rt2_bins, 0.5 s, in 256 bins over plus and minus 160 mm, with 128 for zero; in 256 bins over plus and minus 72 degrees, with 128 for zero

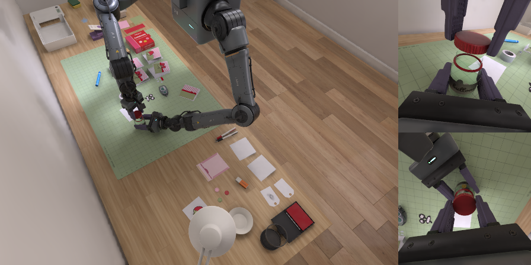R 437 105 114, -1 0 -100, 93 37 -1, 44. L 439 101 41, 69 -68 -24, -70 -71 0, 53. Base. Camera 579 879 1066, -30 -46 -84, -84 54 1

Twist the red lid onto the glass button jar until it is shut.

0 128 127 119 128 128 128 174 128 128 128 128 128 128 156 128 128 128
